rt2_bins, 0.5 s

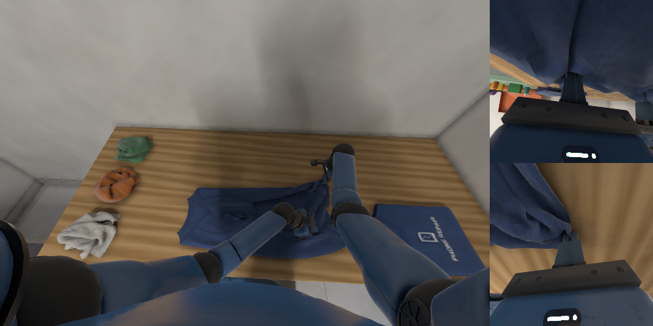R 607 -355 821, 0 1 -100, 100 6 0, 3. L 371 -270 820, 1 -68 -73, 100 0 1, 0. Base. Head 3 54. Camera 102 5 1651, 58 3 -81, 5 -100 0

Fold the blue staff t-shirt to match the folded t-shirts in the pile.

0 132 124 141 127 108 128 242 128 128 128 128 128 128 255 128 128 128 128 128
